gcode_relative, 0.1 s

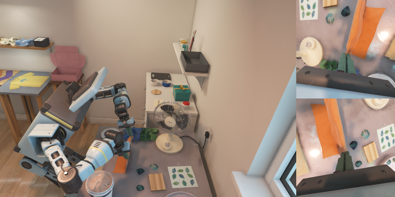R 524 -213 131, 33 19 -92, 94 0 34, 3. L 527 -16 141, 33 -19 -92, -94 1 -34, 2. Base. Camera 631 -1145 1129, 0 86 -52, 100 3 6

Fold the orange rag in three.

T1 G91 G1 X-2.3 Y-0.1 Z-1.0 A0.0 B1.1 C0.0 S3.2
T2 G91 G1 X-1.3 Y0.0 Z-2.5 A0.0 B1.0 C0.0 S3.3
